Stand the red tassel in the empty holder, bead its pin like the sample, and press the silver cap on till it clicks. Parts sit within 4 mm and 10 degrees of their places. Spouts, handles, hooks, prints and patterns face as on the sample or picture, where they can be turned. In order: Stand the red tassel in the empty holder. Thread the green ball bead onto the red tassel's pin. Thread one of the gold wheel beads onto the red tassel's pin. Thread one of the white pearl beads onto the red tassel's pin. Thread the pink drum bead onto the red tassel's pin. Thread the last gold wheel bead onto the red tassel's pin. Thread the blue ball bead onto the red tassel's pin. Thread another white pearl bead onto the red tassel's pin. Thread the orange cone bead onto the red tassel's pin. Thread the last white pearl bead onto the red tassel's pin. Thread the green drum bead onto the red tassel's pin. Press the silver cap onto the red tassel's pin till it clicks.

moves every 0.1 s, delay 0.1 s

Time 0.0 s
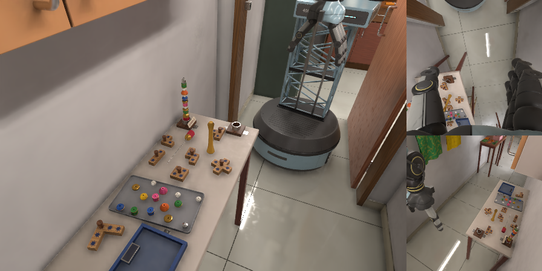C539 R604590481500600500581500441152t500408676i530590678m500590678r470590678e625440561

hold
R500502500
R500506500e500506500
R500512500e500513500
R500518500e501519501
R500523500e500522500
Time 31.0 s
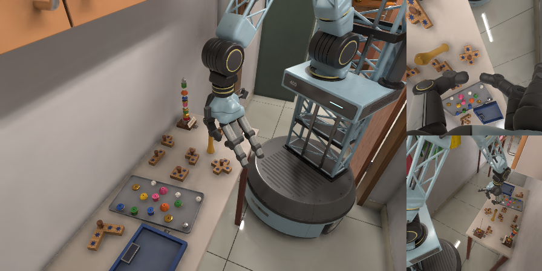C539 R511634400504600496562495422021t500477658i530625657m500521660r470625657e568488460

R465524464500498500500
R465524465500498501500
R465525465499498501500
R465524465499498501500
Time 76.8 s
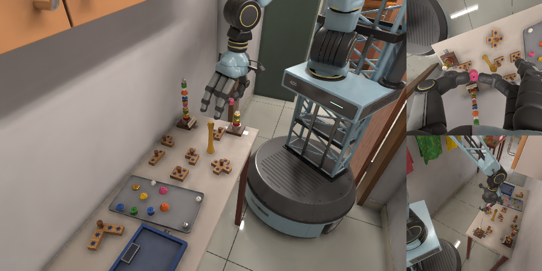C539 R524613441493600493432490427015t500479657i530596676m500517660r470596676e609469482

R515485547501488499500
R511488540501489499500
R505492530501491499500
R503495521501493500500
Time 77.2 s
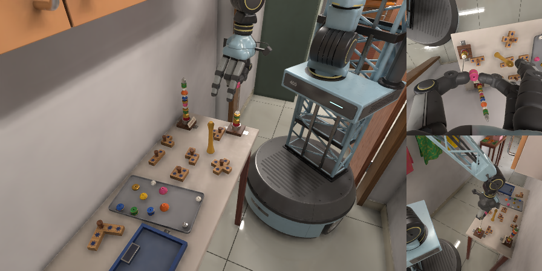C539 R529608458495600492445490417015t500479657i530596676m500517660r470596676e618467495

R500500513501496500500
R500501507
R499501504501499499500
hold
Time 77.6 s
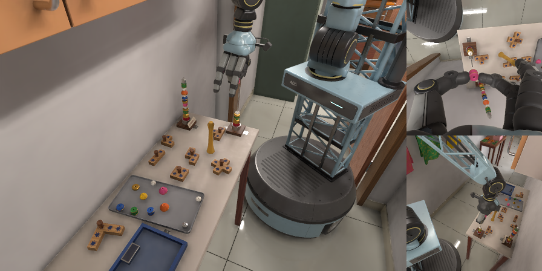C539 R529608462495600493448491415015t500479657i530596676m500517660r470596676e618467496

hold
hold
hold
R504503498
R506506497
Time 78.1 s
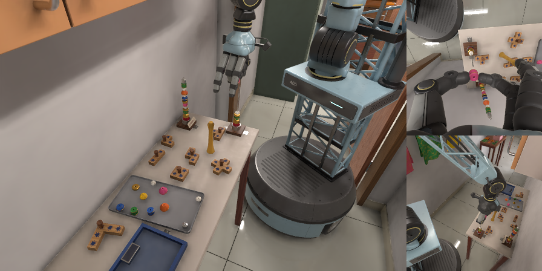C539 R529608462496600493448492415015t500479657i530596676m500517660r470596676e618467496

R506508498
R503508499
R502508499
R501507499499500500500
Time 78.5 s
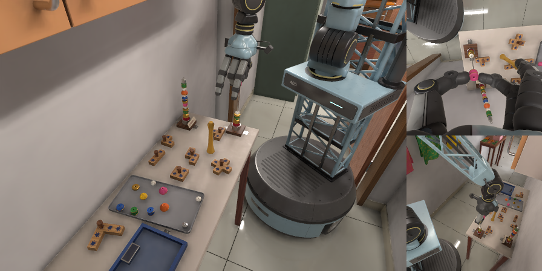C539 R531611461496600493448492415015t500480657i530596676m500517660r470596676e617467495

Rt500503499i500499501m500494497r500499501
hold
hold
hold
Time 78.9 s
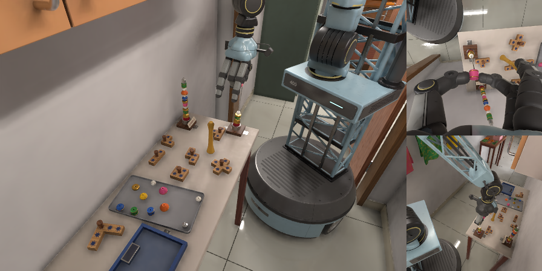C539 R531613461496600492448491415014t500480657i530595676m500517660r470595676e616468494

hold
R500509500
R500519500
R500529500
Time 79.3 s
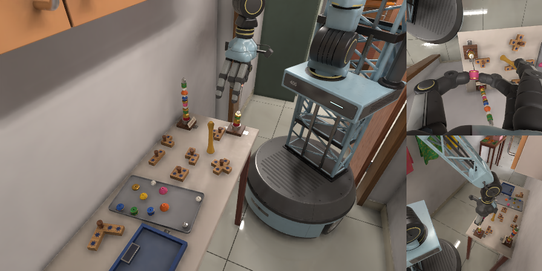C539 R531616461496600492448491415014t500480657i530595677m500517659r470595677e614468492

R500534501
R500537501
R500536500
R500528500
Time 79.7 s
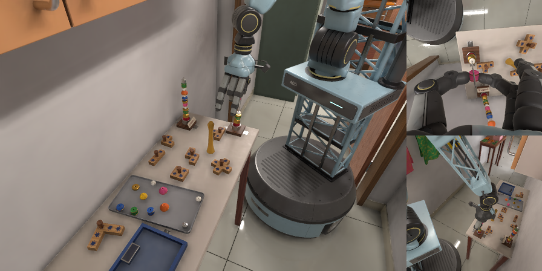C539 R531631461496600492448491415014t500480657i530595677m500517659r470595677e603470481

R501519501t500502499m500496498
R501509500500500501500t500501500m500498500
Rt500499500m500501500
R500500500
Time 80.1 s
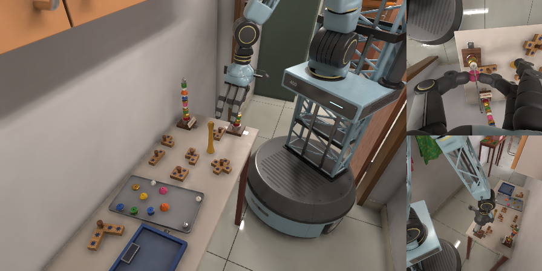C539 R531636461495600493448491415015t500479658i530595677m500518660r470595677e599472478

Rt500499500
Rt500499500m500501500
Rt500496500m500503500
Rt500495500m500504500
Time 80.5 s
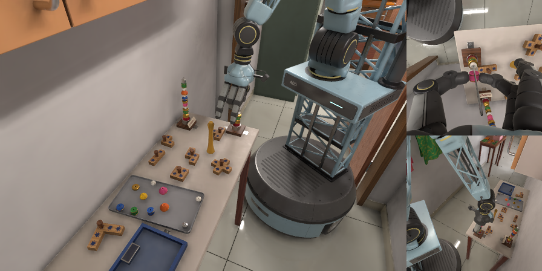C539 R531636461495600493448491415019t500477658i530595677m500520660r470595677e599472478

Rt500497500i500505497r500505497
Rt500499500i500517491r500517491
Ri500517490r500519489
Ri500516490r500516489
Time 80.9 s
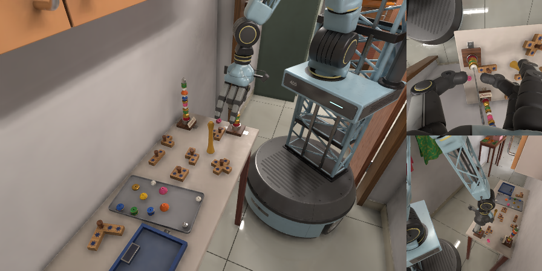C539 R531636461495600493448491415025t500474658i530606671m500523660r470606671e599472478

Ri500513490r500511492
Ri500511491r500511491
Ri500508493
hold
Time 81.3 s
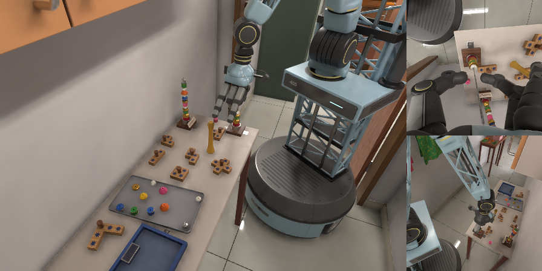C539 R531636461495600493448491415025t500474658i530622659m500523660r470621660e599472478

R498499502500502500500r500504496
R494497507500505500500
R491495514500509500500
R490494521500514500500e501500500
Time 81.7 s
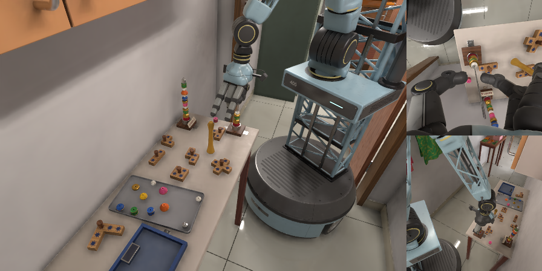C539 R529635464495600493443491418025t500474658i530624657m500523660r470621660e599471479

R491495525501518499500e501500500
R492496526501520499500e500500501
R492498527501520500500t500501500r500503497
R494499525500520500500
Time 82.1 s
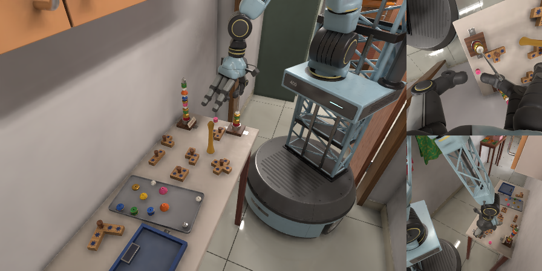C539 R525633474494600495424492436025t500475658i530624657m500523660r470621660e599471479

R494501521501520500500
R494502518501519500500r500503497
R493503516501519500500
R493505514500519499500r500503497
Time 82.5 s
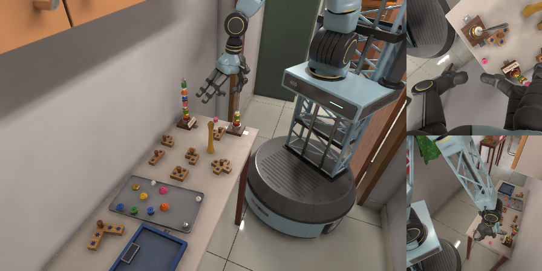C539 R523634482493600497409492459024t500475658i530624657m500523660r470619662e597472479

R492507510500520499500r500503497
R492508507501520500500r500503497
R492509504501520500500r500507494
R491510501501519500500
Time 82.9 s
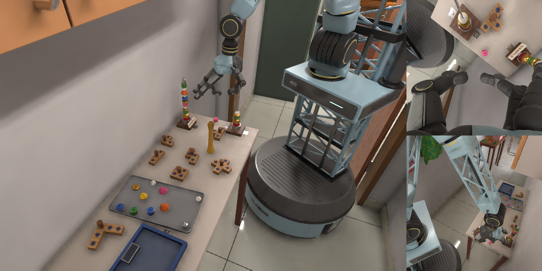C539 R520636485493600499402493483024t500475658i530624657m500523660r470617663e593474475

R490513498500519500500r500508493
R490514495500519500500r500503497
R490516493500519500500
R490517491500519500500e481514473
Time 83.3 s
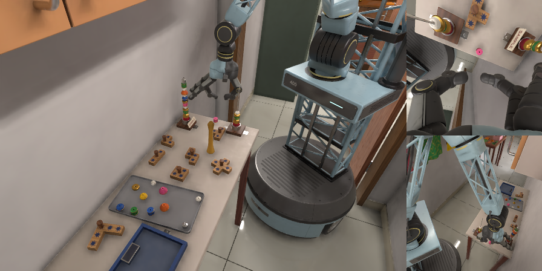C539 R516643484494600501401494513024t500475658i530624657m500523660r470625657e584479466

R491519489500520500500e480516472
R490521488500520500500
R491522487500519500500
R492522489500517500500
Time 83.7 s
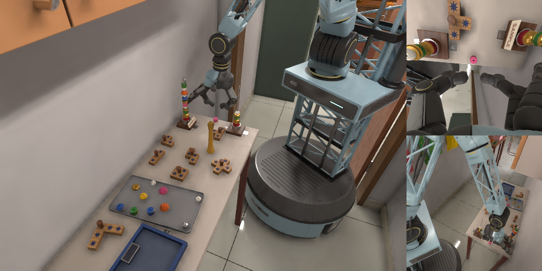C539 R512651479495600503409494540024t500475658i530624657m500523660r470625657e575486454

R495519492500513500500
R497514496499509500500
R499508498499505500500
hold
